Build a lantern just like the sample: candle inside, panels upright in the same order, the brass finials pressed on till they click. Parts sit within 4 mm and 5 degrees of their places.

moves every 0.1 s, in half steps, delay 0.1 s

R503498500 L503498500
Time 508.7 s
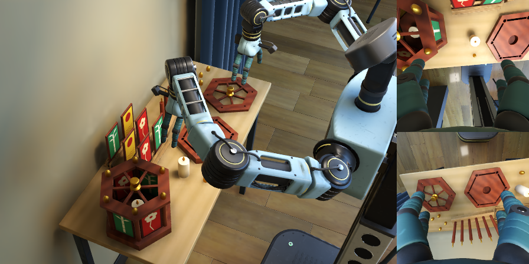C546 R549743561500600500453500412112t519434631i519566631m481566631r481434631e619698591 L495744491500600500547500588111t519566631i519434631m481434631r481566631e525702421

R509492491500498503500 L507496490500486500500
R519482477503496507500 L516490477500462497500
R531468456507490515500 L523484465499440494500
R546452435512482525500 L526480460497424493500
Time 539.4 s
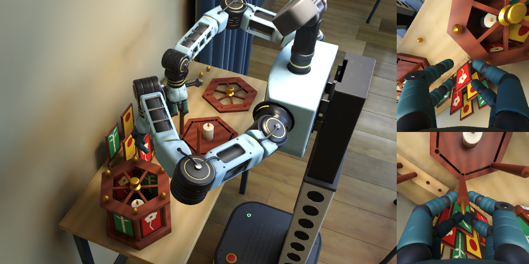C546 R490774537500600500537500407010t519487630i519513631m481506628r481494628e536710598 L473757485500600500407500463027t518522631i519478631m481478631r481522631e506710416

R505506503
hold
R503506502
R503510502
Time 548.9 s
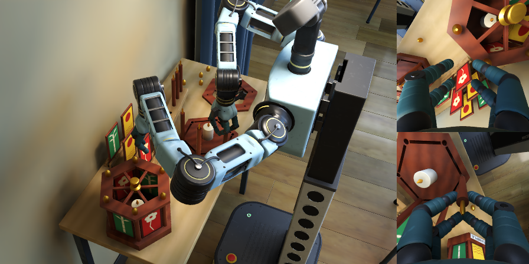C546 R530778521500600500566500425010t519487630i519513631m481506628r481494628e537706596 L473757485500600500407500463027t518522631i519478631m481478631r481522631e506710416

R504514501
R502514501
R502512501
hold
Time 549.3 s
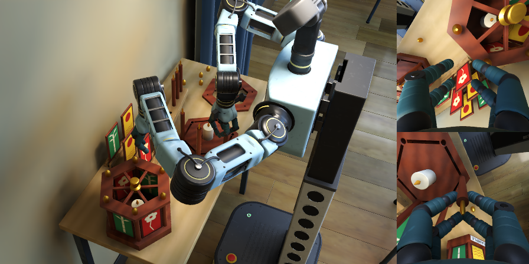C546 R530780521500600500566500425010t519487630i519513631m481506628r481494628e536707595 L473757485500600500407500463027t518522631i519478631m481478631r481522631e506710416

hold
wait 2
R503500502t500505498i500492497m500495498r500505498
R502502501t500499500i500499500m500499500r500499500
Rt500498500i500502500m500502500r500498500
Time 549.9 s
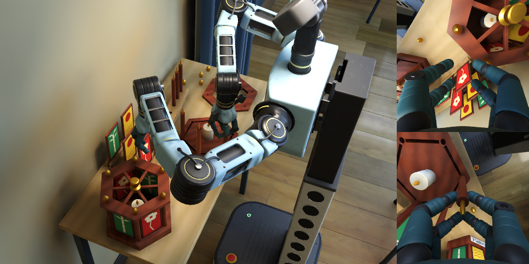C546 R530781521500600500566500425011t519486630i519513631m481506628r481494628e536707595 L473757485500600500407500463027t518522631i519478631m481478631r481522631e506710416

R502496501t500496500i500504500m500504500r500496500
R504474501t500492500i500509500m500512501r500489501
R503448502t500491500i500509500m500513502r500488502
R502418501t500495500i500506500m500512502r500489502
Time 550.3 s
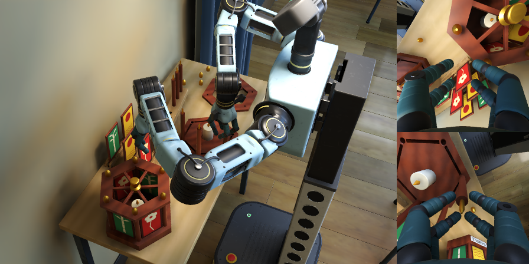C546 R530780521500600500566500425022t519480631i519519631m481512629r481487629e536707595 L473757485500600500407500463027t518522631i519478631m481478631r481522631e506710416

R498402506r500493502
R483406525m500504501r500495501
R467422547t500499500i500499499m500501500r500499500
R443446575t500503500i500493499m500495499r500505499
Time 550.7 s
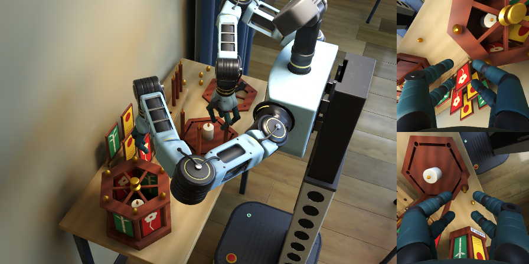C546 R529766523500600500566500425030t519477631i519523631m481521631r481478631e538702597 L473757485500600500407500463027t518522631i519478631m481478631r481522631e506710416

R426466595t500499500i500499500m500500501r500501500
R417482608t500504500i500494499m500494499r500506499
R412492614t500500501i500503501m500503501r500497501
R411498616
